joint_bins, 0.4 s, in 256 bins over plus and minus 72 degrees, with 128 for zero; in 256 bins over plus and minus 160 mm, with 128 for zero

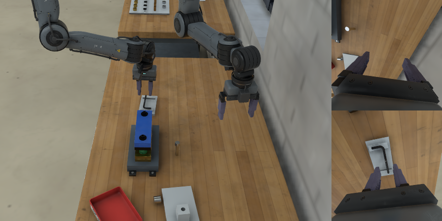R joints 12 3 -98 82 -43 -73 -28, 27 86 67, 0 0 -100, -22 -98 0, 36. L joints -4 0 16 105 3 -101 -19, 394 353 212, 0 0 -100, 0 100 0, 94. Torso joints 729. Base. Camera 1294 -39 963, -78 13 -62, 15 99 2

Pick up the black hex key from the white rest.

132 124 120 116 137 139 126 98 128 128 128 128 128 128 128 255 128 128 128 128
